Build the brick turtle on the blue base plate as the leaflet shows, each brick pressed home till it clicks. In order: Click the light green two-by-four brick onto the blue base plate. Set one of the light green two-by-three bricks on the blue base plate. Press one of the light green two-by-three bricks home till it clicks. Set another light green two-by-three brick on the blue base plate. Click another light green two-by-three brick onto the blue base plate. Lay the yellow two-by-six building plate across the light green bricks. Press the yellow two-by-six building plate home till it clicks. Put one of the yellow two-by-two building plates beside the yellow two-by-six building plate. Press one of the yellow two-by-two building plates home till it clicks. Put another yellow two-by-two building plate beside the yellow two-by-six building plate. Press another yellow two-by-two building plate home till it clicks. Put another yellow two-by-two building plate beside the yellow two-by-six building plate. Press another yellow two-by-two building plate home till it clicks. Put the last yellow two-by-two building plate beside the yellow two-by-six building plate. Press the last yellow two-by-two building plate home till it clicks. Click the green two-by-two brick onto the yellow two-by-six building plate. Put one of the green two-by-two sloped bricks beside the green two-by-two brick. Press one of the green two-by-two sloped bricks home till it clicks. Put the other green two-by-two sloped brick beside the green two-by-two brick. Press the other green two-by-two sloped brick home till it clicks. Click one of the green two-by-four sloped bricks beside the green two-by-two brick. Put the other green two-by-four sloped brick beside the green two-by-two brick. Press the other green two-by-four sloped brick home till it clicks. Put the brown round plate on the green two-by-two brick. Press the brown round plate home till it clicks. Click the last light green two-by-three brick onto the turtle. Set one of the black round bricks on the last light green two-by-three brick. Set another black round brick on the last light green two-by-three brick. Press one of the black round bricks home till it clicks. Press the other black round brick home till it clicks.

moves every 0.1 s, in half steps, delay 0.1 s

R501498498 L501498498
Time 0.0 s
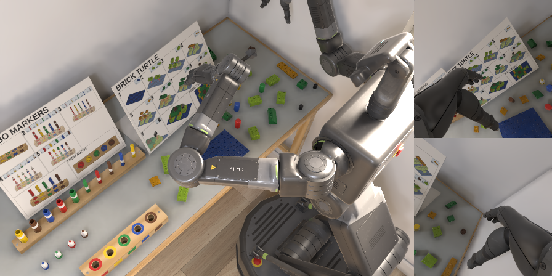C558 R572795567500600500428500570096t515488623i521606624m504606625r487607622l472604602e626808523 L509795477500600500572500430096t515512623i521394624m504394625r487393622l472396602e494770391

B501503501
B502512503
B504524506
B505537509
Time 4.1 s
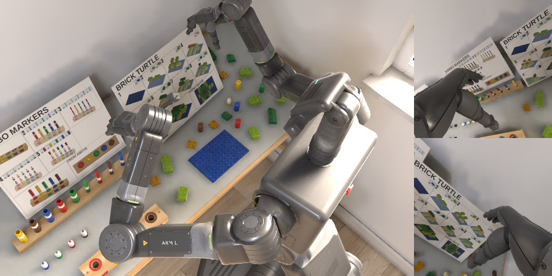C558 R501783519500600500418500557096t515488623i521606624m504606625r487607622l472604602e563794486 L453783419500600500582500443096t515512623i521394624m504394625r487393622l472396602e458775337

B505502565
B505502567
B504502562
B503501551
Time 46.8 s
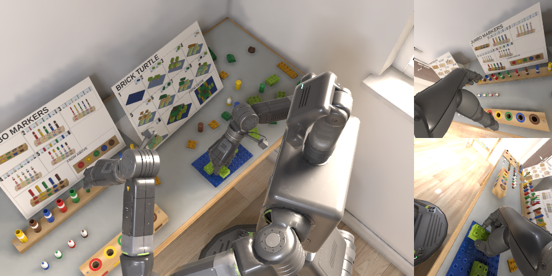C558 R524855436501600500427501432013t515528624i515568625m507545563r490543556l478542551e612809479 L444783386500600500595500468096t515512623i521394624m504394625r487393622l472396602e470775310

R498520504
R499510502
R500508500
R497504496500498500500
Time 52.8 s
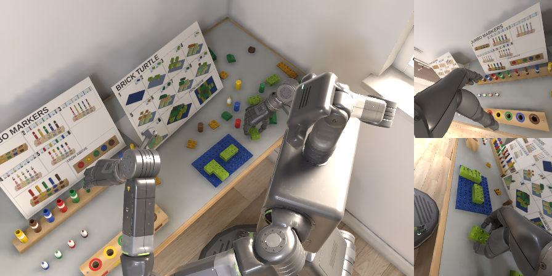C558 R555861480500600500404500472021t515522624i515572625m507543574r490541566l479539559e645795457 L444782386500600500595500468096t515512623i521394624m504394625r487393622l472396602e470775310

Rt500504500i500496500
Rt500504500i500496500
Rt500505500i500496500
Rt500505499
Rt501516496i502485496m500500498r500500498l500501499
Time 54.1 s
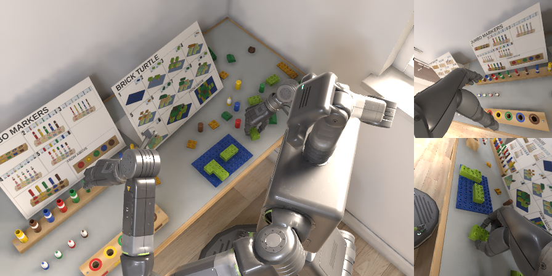C558 R555861480500600500404500472013t514528624i517568625m507543567r491541560l479540554e645795457 L444782386500600500595500468096t515512623i521394624m504394625r487393622l472396602e470775310

hold
R500496500
R498480499t505530489m500501498r500501498l500501499
R496460495
R483448473502490501500
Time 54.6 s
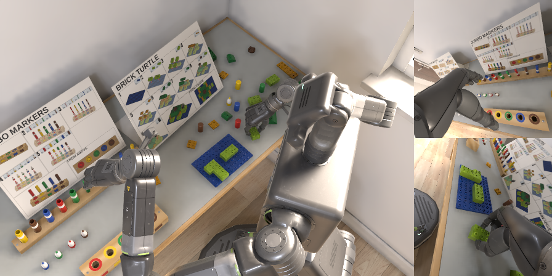C558 R555859479500600499404500472013t515528624i517568625m507544564r490542557l478541552e646794458 L444782386500600500595500468096t515512623i521394624m504394625r487393622l472396602e470775310

R466448445500478500500
R448460415500468500500
R437474401500464500500e458532536
R437490398500466500500
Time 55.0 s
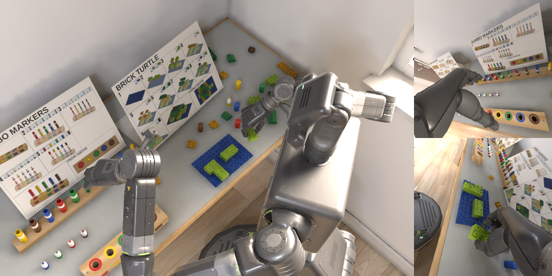C558 R548850467500600500410500457013t515528624i517568625m507544563r490542556l478541551e642795464 L444782386500600500595500468096t515512623i521394624m504394625r487393622l472396602e470775310

R440500404500468500500
R451508422500474500500
R464512440499480502500
R479510466499488502500
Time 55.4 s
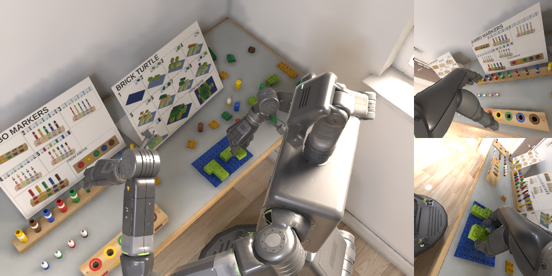C558 R537851450500600501420500440013t515528624i517568625m507544563r490542556l478541551e631804468 L444783386500600500595500468096t515512623i521394624m504394625r487393622l472396602e470775310

hold
hold
R500498500t505530489m500501499r500501499
hold
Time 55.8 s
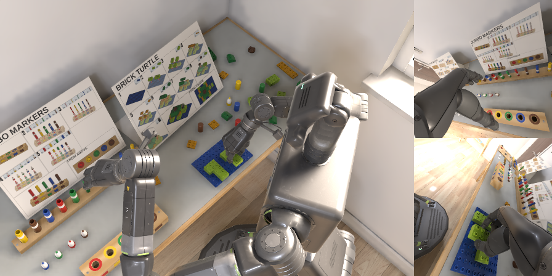C558 R535852447499600500423500437013t515528624i517568625m507544563r490542556l478541551e629805468 L444782386500600500595500468096t515512623i521394624m504394625r487393622l472396602e470775310

R498510499500498500500
R498528499500496500500e497506494
R499536502500494500500e497508494
R498526504
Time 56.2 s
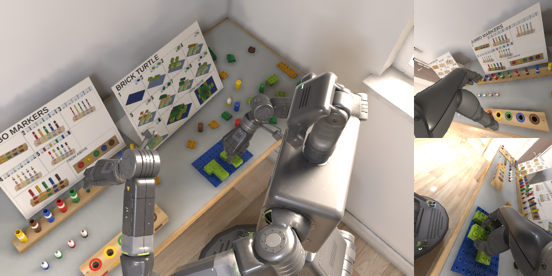C558 R535855447499600500424500435014t516528624i517568625m507545562r490543556l478541551e629806468 L444782386500600500595500468096t515512623i521394624m504394625r487393622l472396602e470775310

R496514503
R497508501
R500506500
R502502501500496500500
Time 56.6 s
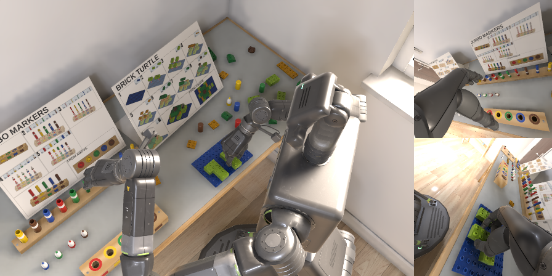C558 R535858447499600500425499434014t516528624i517568625m507545562r490543556l478541551e628807468 L444782386500600500595500468096t515512623i521394624m504394625r487393622l472396602e470775310

R502500501500498500500
R498500499500506500500
hold
R496498495500498500500
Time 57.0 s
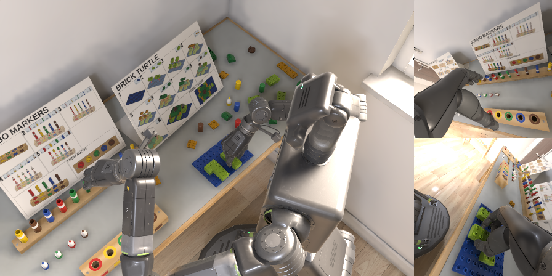C558 R535859447499600500424499435014t516528624i517568625m507545562r490543556l478541551e629807467 L444782386500600500595500468096t515512623i521394624m504394625r487393622l472396602e470775310

R497500496500492500500
R500500500500498500500
R501506503
R502514501
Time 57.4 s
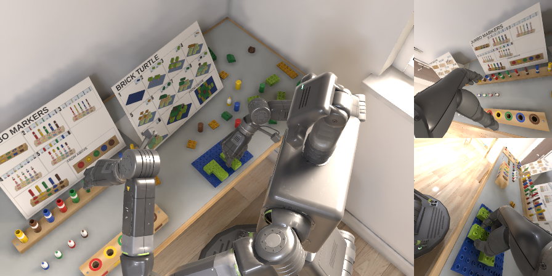C558 R535859447499600500425499434014t517528624i517568625m507545562r490543556l478541551e628807468 L444783386500600500595500468096t515512623i521394624m504394625r487393622l472396602e470775310

R502524501
R502530501
R502528501
R502528501t502530488
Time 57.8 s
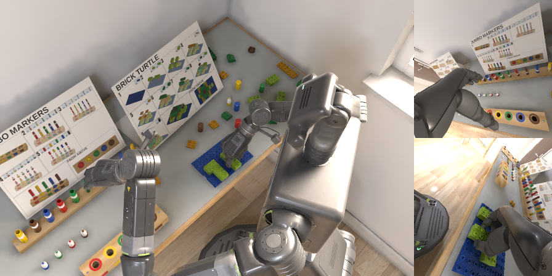C558 R535860447498600500425499434014t516527624i517567625m507545562r490543556l478541551e628807467 L445782386500600500595500468096t515512623i521394624m504394625r487393622l472396602e470775310

R502520501499502497500
R500504500499504497500
R500496500498504499500
hold
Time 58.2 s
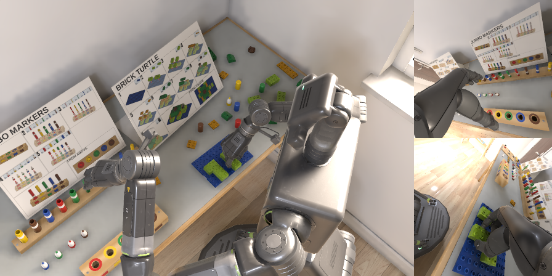C558 R535860447500600500424500435014t515527624i517567625m507545562r490543556l478541551e628807467 L444783386500600500595500468096t515512623i521394624m504394625r487393622l472396602e470775310

hold
hold
hold
R498496499t502523492i502478492
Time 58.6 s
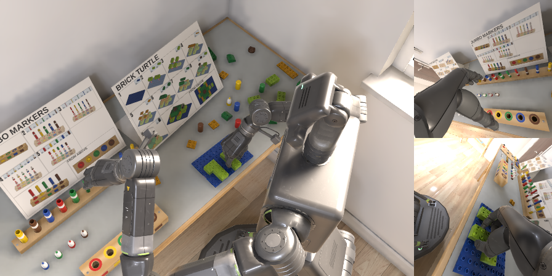C558 R535860447499600500423499436014t515527624i517567625m507545562r490543556l478541551e629807467 L444782386500600500595500468096t515512623i521394624m504394625r487393622l472396602e470775310

Rt501508498i501492498
Rt500499500i500501500
Rt500499500i500501500
Rt500499500i500502500
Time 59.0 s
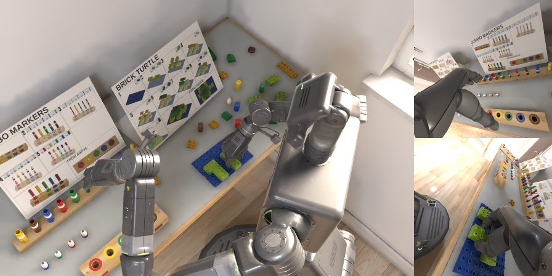C558 R535860447499600500423499436017t515525624i517569625m507545562r490543556l478541551e628807467 L444782386500600500595500468096t515512623i521394624m504394625r487393622l472396602e470775310

Rt500498500i500502500
Rt500494500i500505500m500499502r500499501l500499501
Rt500494500i499505500m500499506r500499502l500499504
Rt500496500i499503500r500499505l500499503
R502486501t500495500i499505500m500500506r500499504l501499506
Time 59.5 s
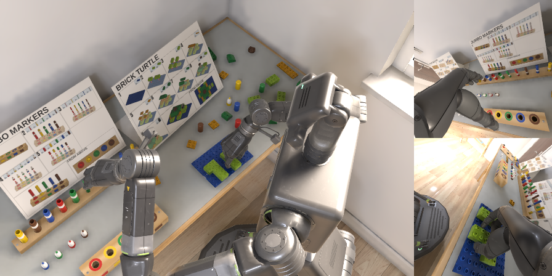C558 R535859447499600500423499436025t515520624i516574625m507544566r490542557l478540553e628807467 L444782386500600500595500468096t515512623i521394624m504394625r487393622l472396602e470775310

R503462506500502500500i499503500m500500506r500499507e508492502
R519448528500512500500i499503500l501499504
R542452561500524500500m500500504r500499504
R564464593501532498500r500500502e573432487
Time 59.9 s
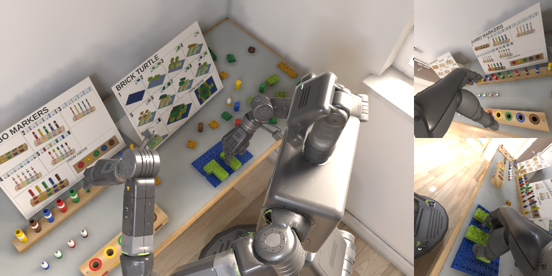C558 R537852451499600500420499440030t515516624i515578625m507544573r490541564l479539559e634801467 L444783386500600500595500468096t515512623i521394624m504394625r487393622l472396602e470775310

R573476609501536498500e572434471
R575484615500538500500e561450453
R576490620500540500500e538492425
R575494618501540498500e514526414
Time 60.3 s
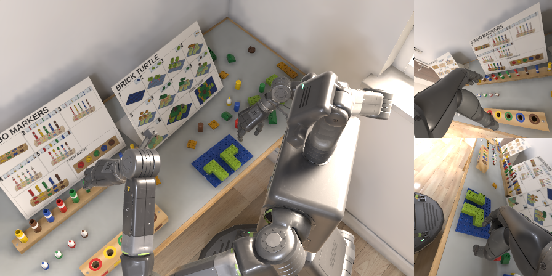C558 R552847472499600500408499462030t515515624i515578625m507544574r490540566l479539559e646792458 L444782386500600500595500468096t515512623i521394624m504394625r487393622l472396602e470775310

R577498618501540498500e495540425
R576502616501540498500e494522460
R579504619499540497500e497508489
R576508616499540497500e498500508
